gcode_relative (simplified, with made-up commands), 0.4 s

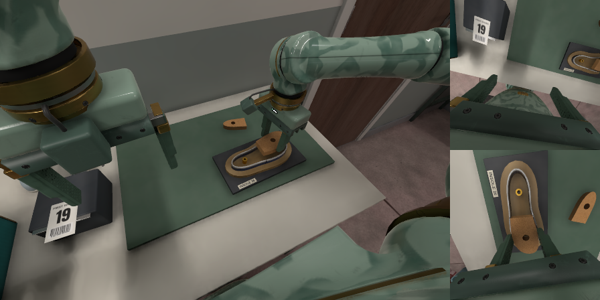R 395 -287 81, 1 0 -100, 99 13 1, 49. L 323 28 242, 0 0 -100, 0 -100 0, 110. Camera 155 -33 454, 55 -27 -79, -44 -90 0

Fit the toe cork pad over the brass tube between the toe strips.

T1 G91 G1 X-1.5 Y-1.3 Z-0.8 A0.0 B0.0 C0.6 S41.3
